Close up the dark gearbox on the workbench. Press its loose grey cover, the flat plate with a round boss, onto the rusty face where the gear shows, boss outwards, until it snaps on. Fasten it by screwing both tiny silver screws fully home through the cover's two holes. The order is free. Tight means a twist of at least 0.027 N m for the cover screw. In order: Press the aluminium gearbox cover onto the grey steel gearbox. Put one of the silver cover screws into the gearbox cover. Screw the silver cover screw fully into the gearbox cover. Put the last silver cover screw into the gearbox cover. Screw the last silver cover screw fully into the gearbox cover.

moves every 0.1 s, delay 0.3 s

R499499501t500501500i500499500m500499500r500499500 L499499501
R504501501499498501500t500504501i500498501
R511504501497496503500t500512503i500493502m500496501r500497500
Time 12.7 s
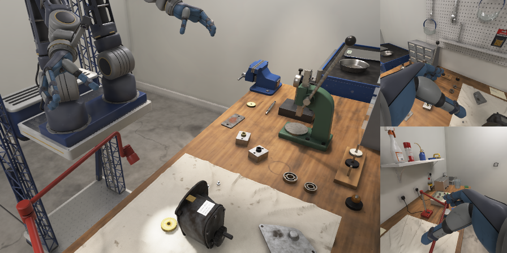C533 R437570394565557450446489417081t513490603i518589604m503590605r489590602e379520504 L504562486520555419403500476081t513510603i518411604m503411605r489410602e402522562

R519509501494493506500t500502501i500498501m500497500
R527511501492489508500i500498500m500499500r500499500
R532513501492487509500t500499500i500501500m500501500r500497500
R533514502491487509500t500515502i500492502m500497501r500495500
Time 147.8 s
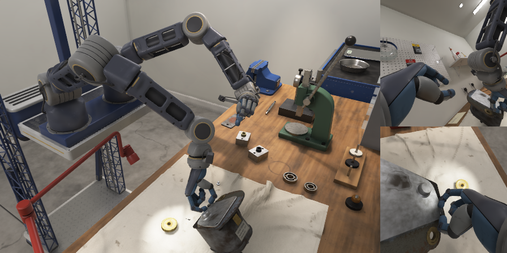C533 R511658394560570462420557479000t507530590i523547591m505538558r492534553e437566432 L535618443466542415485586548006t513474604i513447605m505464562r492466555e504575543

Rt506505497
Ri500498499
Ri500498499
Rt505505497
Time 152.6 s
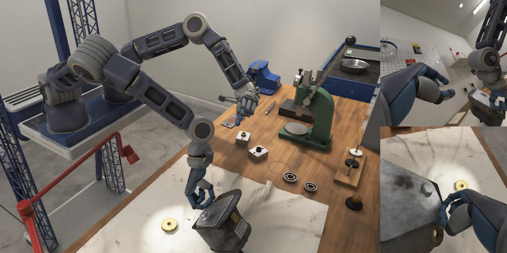C533 R510657393560570462420557479000t513534588i517542589m505538558r492534553e437566432 L535618443466542415485586548006t513474604i513447605m505464562r492466555e504575543

hold
Rt498495501i502507502
Rt493498501i506502501
Rt490501501i509499501
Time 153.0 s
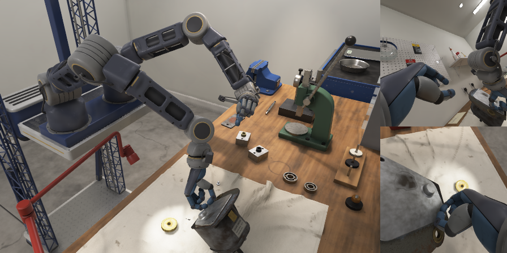C533 R510657394560570462420557479002t516528589i515549591m505538558r492534553e437566432 L535618443466542415485586548006t513474604i513447605m505464562r492466555e504575543

Rt491503500i506497500
Rt497505500i502495500
Rt504508498i497492497
R499498501t507510497i494490496
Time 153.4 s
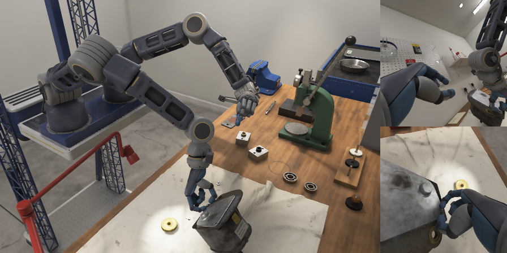C533 R511657394560570462420557479003t507528590i523549592m505538558r492534553e437566432 L535618443466542415485586548006t513474604i513447605m505464562r492466555e504575543

Rt508507498
hold
Ri500498499
Rt505504498i500499499
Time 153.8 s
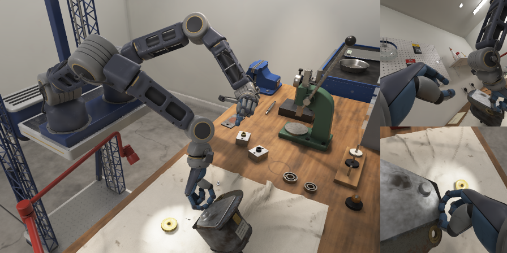C533 R511657394560570462421557479000t510534589i518541589m505538558r492534553e437565432 L535618443466542415485586548006t513474604i513447605m505464562r492466555e504575543

Rt505504497i499498498
Rt505505497
hold
Rt505505497
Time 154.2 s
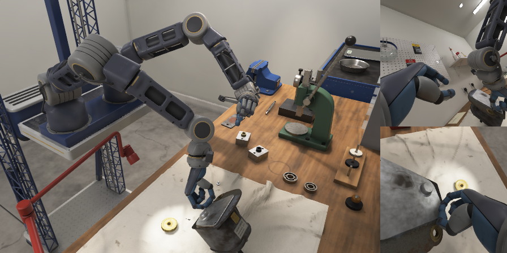C533 R511657394560570462421557479000t513534589i518542590m505538558r492534553e437565432 L535618443466542415485586548006t513474604i513447605m505464562r492466555e504575543

hold
Rt503495501i499506502
Rt502492501i499509502
Ri498510502
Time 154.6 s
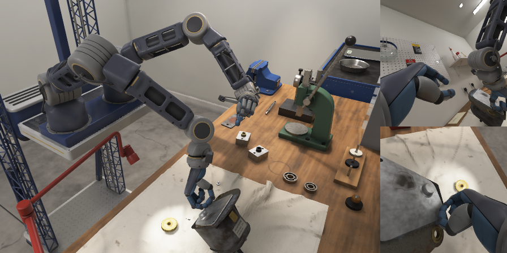C533 R510657394560570462420557479000t514534589i516542590m505538558r492534553e437566432 L535618443466542415485586548006t513474604i513447605m505464562r492466555e504575543

Rt498495501i500507502
Rt494498500i504503501
Rt491501500i508499501
Rt491503500
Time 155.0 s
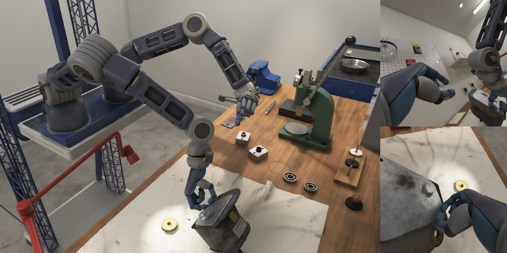C533 R510657394560570462420557479005t516527590i515550591m505538558r492534553e437566432 L535618443466542415485586548006t513474604i513447605m505464562r492466555e504575543

Rt495504500i504496500
Rt501507499i499493498
Rt506510498i495490497
Rt507510497i494490496
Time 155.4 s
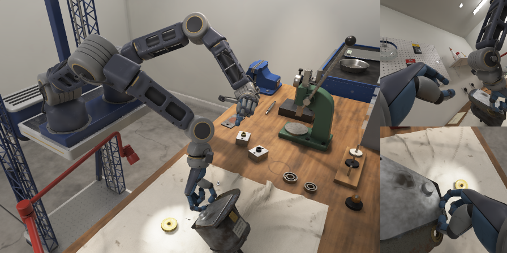C533 R510657394560570462420557479002t506529590i523549591m505538558r492534553e437566432 L535618443466542415485586548006t513474604i513447605m505464562r492466555e504575543

R499499500t506505499
Ri500498499
Rt505503498i502500500
Ri501500500
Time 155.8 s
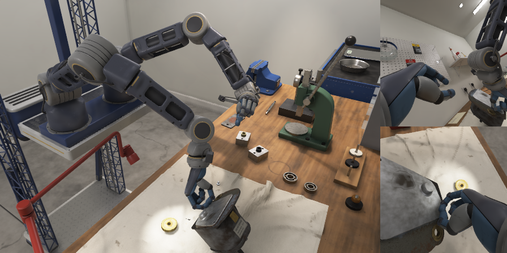C533 R510657394560570462420557479000t510536589i517542590m505538558r492534553e437565432 L535618443466542415485586548006t513474604i513447605m505464562r492466555e504575543

Rt505503498i499498498
Ri499497498
Rt505504497i499497498
hold
